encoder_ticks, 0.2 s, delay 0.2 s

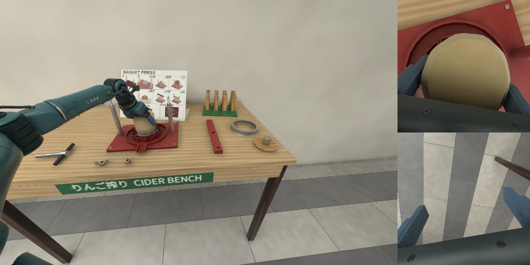R joints 152 62 -124 107 -59 105 -95, 365 -323 248, 0 -1 -100, 71 71 -1, 110. L joints 93 55 -88 61 -89 66 -2, 641 444 88, 46 -7 -88, -15 -99 0, 94. Torso joints 263. Base. Head 16 32. Camera 116 25 412, 81 23 -53, 27 -96 0
3780,2756,634,3268,1378,3237,972,110,3107,2673,1042,2744,1034,2804,2020,94,263,0,0,2048,2228,2414

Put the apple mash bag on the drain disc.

3781,2758,634,3269,1377,3238,972,110,3097,2677,1042,2749,1032,2793,2022,88,263,0,0,2048,2228,2414
